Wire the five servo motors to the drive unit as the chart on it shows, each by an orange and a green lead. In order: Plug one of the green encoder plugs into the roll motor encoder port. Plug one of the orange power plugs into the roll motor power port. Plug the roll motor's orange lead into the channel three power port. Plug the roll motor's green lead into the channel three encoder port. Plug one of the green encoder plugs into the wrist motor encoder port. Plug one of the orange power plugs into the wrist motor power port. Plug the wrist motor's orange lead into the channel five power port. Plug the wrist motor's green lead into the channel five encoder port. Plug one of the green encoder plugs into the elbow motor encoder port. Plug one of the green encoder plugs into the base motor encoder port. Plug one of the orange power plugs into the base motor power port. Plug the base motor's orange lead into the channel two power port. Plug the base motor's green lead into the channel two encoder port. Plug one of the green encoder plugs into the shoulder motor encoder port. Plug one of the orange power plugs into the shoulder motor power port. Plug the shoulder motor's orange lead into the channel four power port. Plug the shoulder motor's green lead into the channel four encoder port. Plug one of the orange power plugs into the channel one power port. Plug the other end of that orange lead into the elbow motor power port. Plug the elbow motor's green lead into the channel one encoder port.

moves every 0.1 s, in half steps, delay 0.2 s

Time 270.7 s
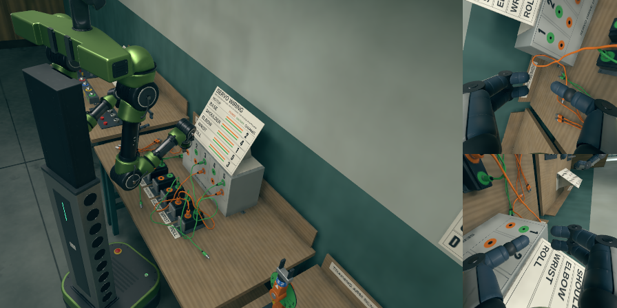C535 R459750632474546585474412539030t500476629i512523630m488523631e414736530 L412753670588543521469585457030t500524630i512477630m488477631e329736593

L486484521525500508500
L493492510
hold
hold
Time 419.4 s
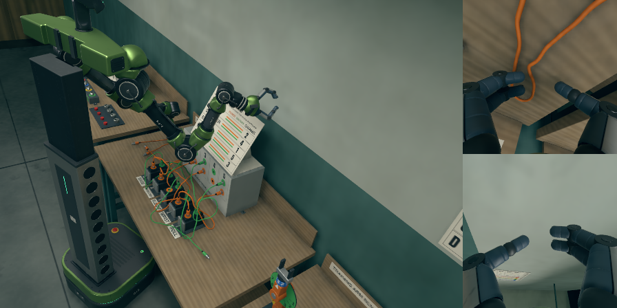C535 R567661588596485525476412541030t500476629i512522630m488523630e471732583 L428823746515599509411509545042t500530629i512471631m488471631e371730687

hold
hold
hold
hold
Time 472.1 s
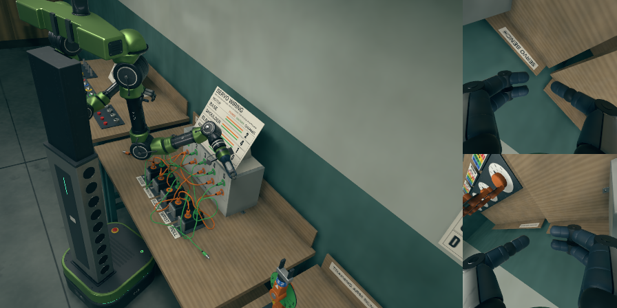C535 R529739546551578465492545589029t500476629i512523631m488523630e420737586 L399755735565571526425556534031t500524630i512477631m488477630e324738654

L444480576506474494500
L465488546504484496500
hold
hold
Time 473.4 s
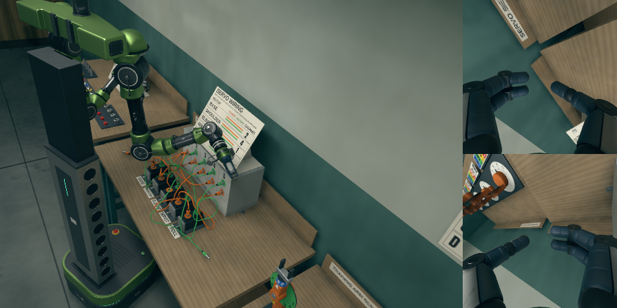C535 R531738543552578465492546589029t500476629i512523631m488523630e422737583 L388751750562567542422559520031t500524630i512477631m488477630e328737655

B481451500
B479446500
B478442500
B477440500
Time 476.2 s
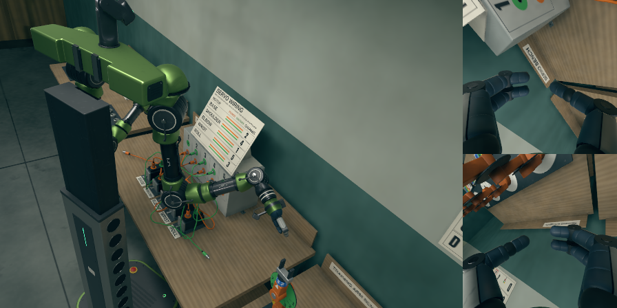C535 R577739471551578465492545589029t500476629i512523631m488523630e468737511 L431755680558569544420559514027t500522629i512478630m488478630e374737583

L395602534479452513500
L391604534479450513500
L389604534477450512500
L389604532477450514500
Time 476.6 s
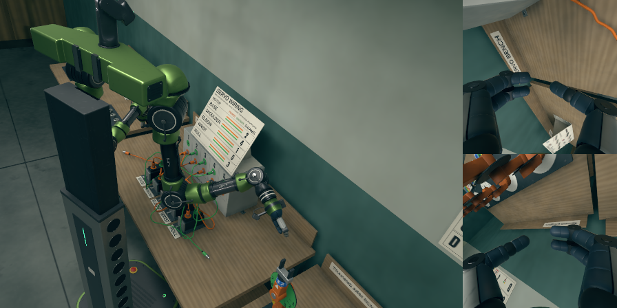C535 R577739471551578465492545589029t500476629i512523631m488523630e468737511 L414771686542578547416553486028t500523629i512479630m488478630e373737584

L388604530475450514500
L388604528477452514500
L388604526479452515500
L392602518479452515500
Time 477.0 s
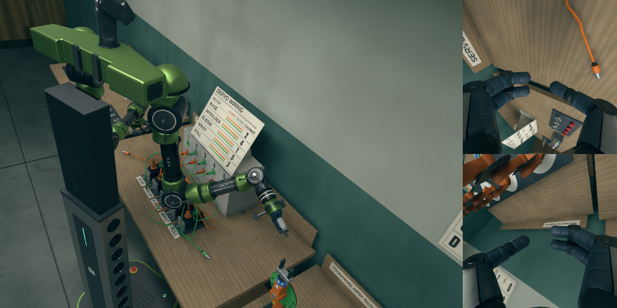C535 R577739471551578465492545589029t500476629i512523631m488523630e468737511 L395790691522587545422543455028t500523629i512479630m488478630e374737590

L403596507477450514500
L431572483467450516500
L459548463459452517500
L483542457459460515500
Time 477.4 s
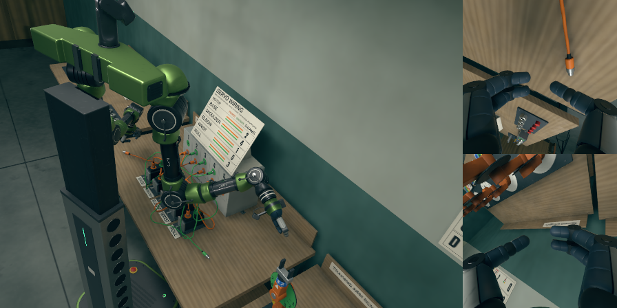C535 R577739471551578465492545589029t500476629i512523631m488523630e468737511 L377808694503593536436529429028t500523629i512479630m488478630e374734601

L495550464467472512500
L500556476479484507500
L501554488
L500536494
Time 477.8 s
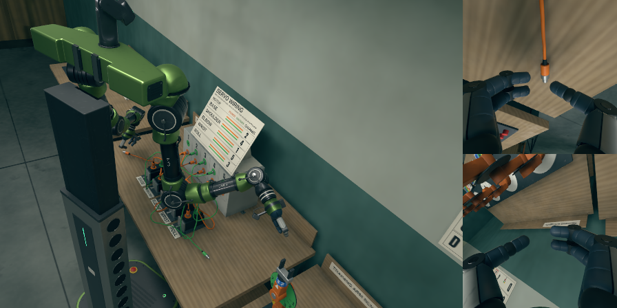C535 R577739471551578465492545589029t500476629i512523631m488523630e468737511 L373817687489598513452507412028t500523629i512479630m488478630e376730614

hold
L498504498
hold
hold
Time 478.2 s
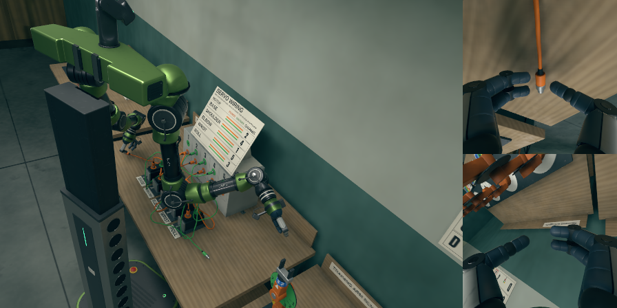C535 R577739471551578465492545589029t500476629i512523631m488523630e468737511 L373823686488599511454504411028t500523629i512479630m488478630e377727620

hold
L494506504500504500500
L487514507498508500500
L485522507498508500500
L490528503500506500500
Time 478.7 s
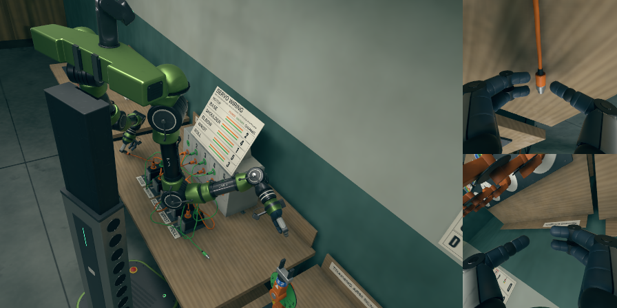C535 R577739471551578465492545589029t500476629i512523631m488523630e468737511 L373824687488599511453504412028t500523629i512479630m488478630e377726621

L496530500
L498528498
L498518500
L498508498
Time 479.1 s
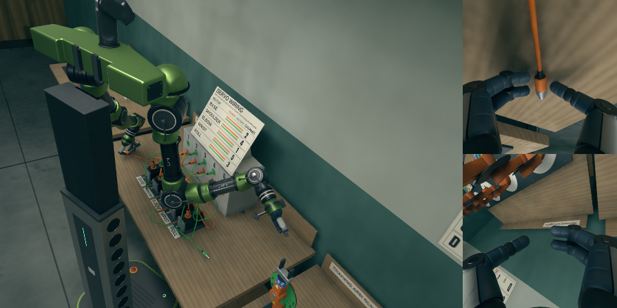C535 R577739471551578465492545589029t500476629i512523631m488523630e468737511 L371829688489599511450504414028t500523629i512479630m488478630e377723626

L498504498500500498500
hold
hold
hold
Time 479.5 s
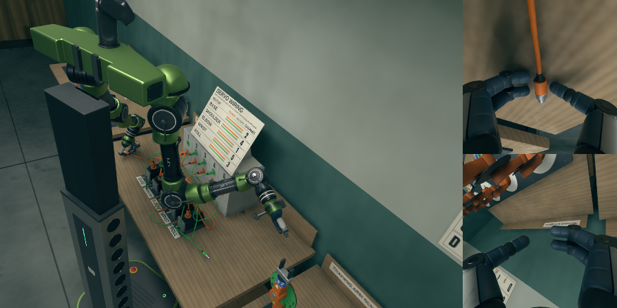C535 R577739471551578465492545589029t500476629i512523631m488523630e468737511 L371830688489599510450503414027t500523628i512479630m488478630e377721630

Lt500496501i500505500m500505500
hold
hold
Lt500496501i500505500m500505500
Lt500496501i500505500m500505500
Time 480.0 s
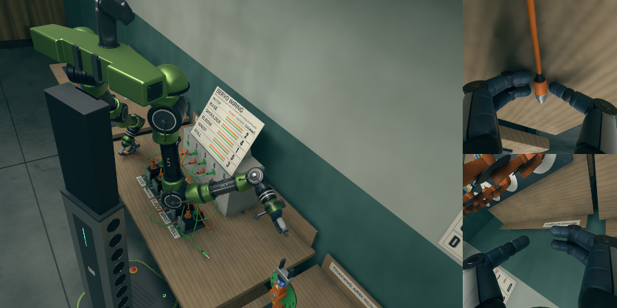C535 R577739471551578465492545589029t500476629i512523631m488523630e468737511 L371830687489599510450503414022t500520628i512481630m488481630e377721630

Li500505500
Lt500502501i500499500m500505500
Lt500497499i500503499m500502499
Lt500488493i500509495m500508495
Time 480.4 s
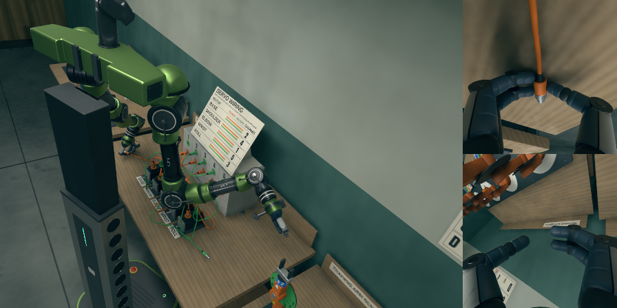C535 R577739471551578465492545589029t500476629i512523631m488523630e468737511 L371830688489599510450503414015t500517629i512485631m488486631e377721630

Lt500481487i500515491m500513491
Lt500480486i500516491m500514491
Li500516491m500515492
Lt500483489
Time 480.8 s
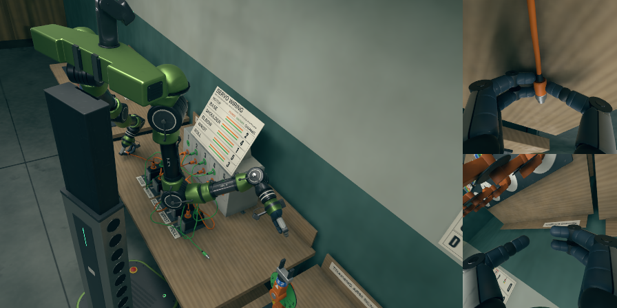C535 R577739471551578465492545589029t500476629i512523631m488523630e468737511 L371830688489599510450504414012t500515627i512486630m488488630e377721630

hold
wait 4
L500488498
L500472498
L500444500t500484490i500515492m500514492
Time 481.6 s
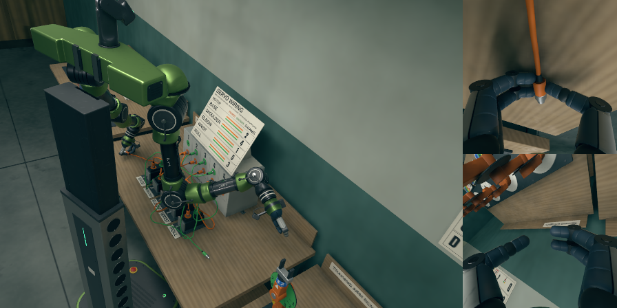C535 R577739471551578465492545589029t500476629i512523631m488523630e468737511 L371830688489599511450504414011t500514627i512486629m488488629e377721630

L502420498502500498500t500488493i500512494m500511494
L522406502509498485500
L544402501518496467500t500485491i500514493m500513493
L570400497528494452500t500483490i500516492m500514492
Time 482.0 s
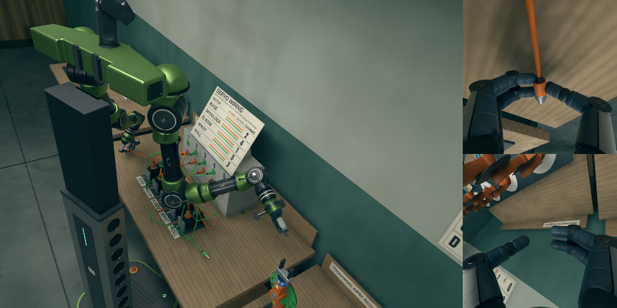C535 R577739471551578465492545589029t500476629i512523631m488523630e468737511 L372823688490599511450504414011t500515627i512486630m488488629e376726621

L587400488532492442500t500483489i500516491m500515491
L598398477533492438500
L601396465531492436500i500516491
L601394457525494438500
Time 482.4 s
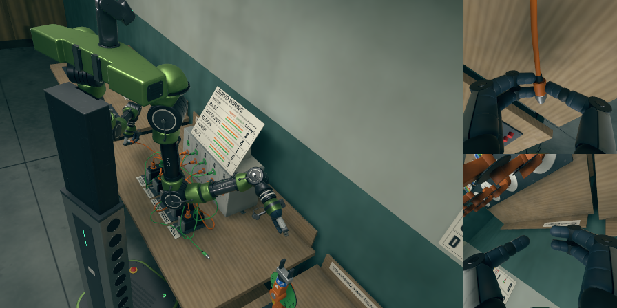C535 R577739471551578465492545589029t500476629i512523631m488523630e468737511 L382806688512596524457527414011t500515627i512486630m488488629e373733605

L598392451520494439500
L596394445514496443500
L593396437510496445500
L592406424502500448500
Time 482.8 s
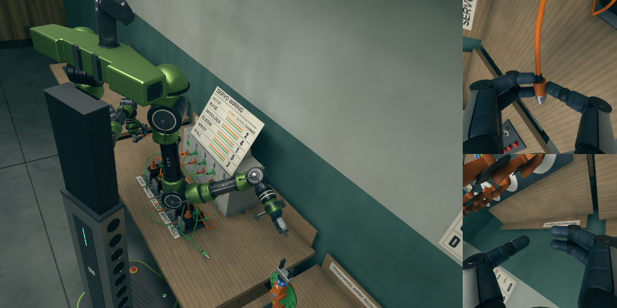C535 R577739471551578465492545589029t500476629i512523631m488523630e468737511 L401788682542581540475553419011t500515627i512486630m488488629e372737588

L589418410496504450500
L586436396489508455500
L585450384483510457500
L581462376479512460500
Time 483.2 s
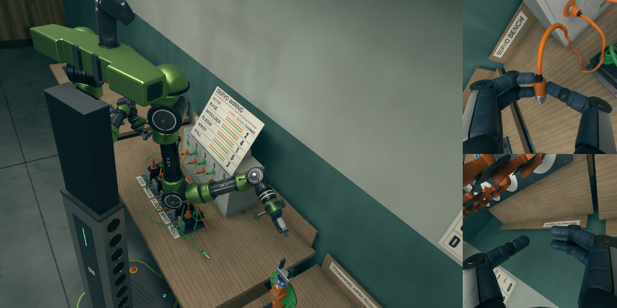C535 R577739471551578465492545589029t500476629i512523631m488523630e468737511 L417771670564564543493560420011t500515627i512486630m488488629e370738575

L578470371477514462500
L572474367477514464500
L568476365476514466500
L560482358474516466500
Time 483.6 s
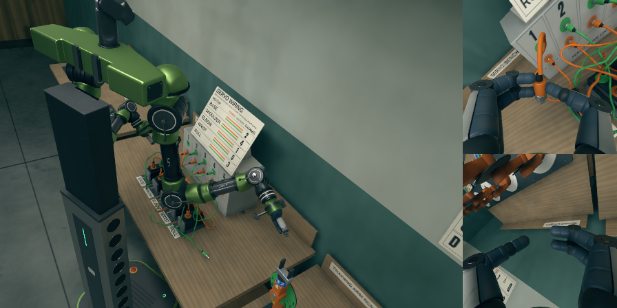C535 R577739471551578465492545589029t500476629i512523631m488523630e468737511 L432764649579552533501552415011t500515627i512486630m488488629e367737563

L551488355473516464500
L533500352471514464500
L517514351469512464500
L497530353469508462500
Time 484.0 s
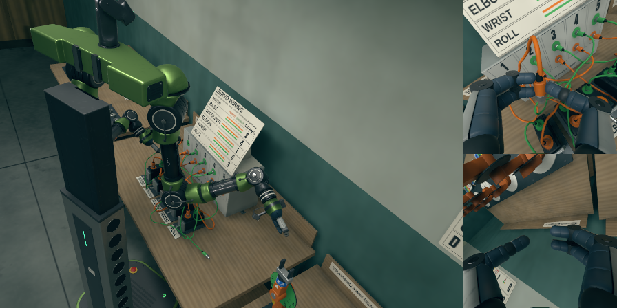C535 R577739471551578465492545589029t500476629i512523631m488523630e468737511 L444760625590539519503539408011t500515627i512486630m488488629e360734551

L482548364471504464500
L477566398480502472500
L483580437487500483500t500486492i500514492m500512493
L492588471t500489495i500512494m500510495
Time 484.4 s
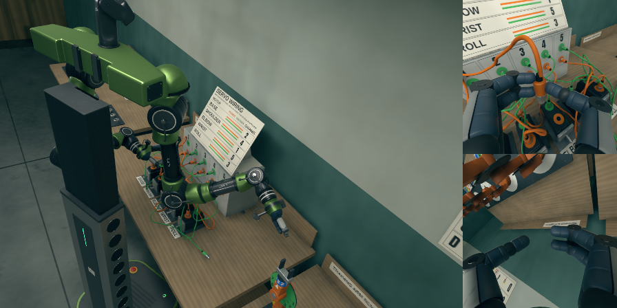C535 R577739471551578465492545589029t500476629i512523631m488523630e468737511 L446764600597521509504521402011t500515627i512486630m488488629e350728539

L499594490m500510494
L504594498t500486492i500514492m500512493
L506594500t500484489i500515491m500513492
L516588501t500482487i500516490m500514491
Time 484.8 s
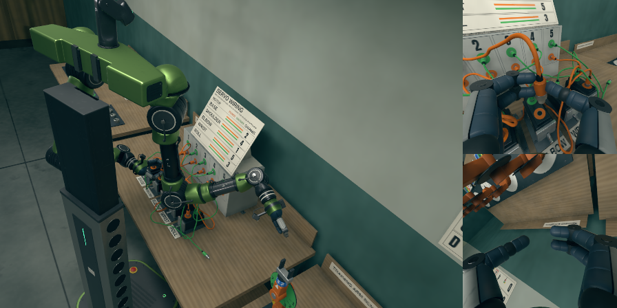C535 R577739471551578465492545589029t500476629i512523631m488523630e468737511 L444778592599514508506515401011t500515628i512486630m488488629e348727540

L526582502t500482488m500514492
L542562503t500481486i500516491
L550542504t500481487
L540522503
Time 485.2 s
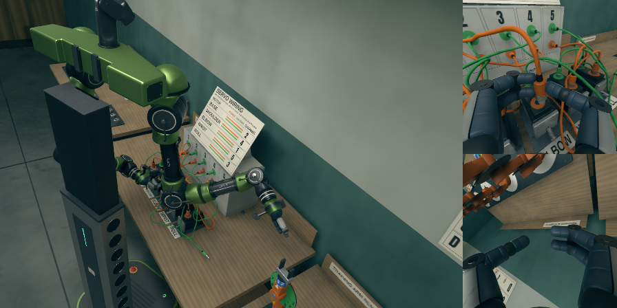C535 R577739471551578465492545589029t500476629i512523631m488523630e468737511 L447794592599513508506515401011t500515627i512486630m488488629e351732549

Lt500483488i500515492m500513493
Lt500486491i500512494m500511495
Lt500487493i500511495m500510496
Lt500487492m500510495
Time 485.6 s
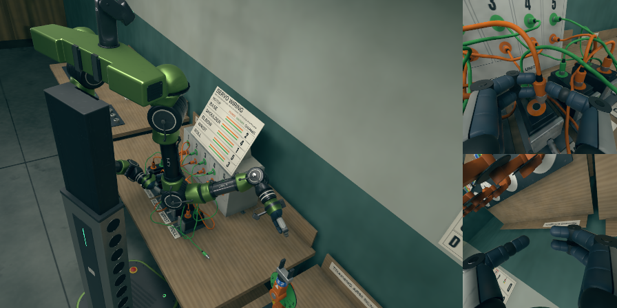C535 R577739471551578465492545589029t500476629i512523631m488523630e468737511 L454800593599514508506515401011t500515627i512486630m488488629e352734557

hold
hold
L493500510502500498500
L489500515502500496500
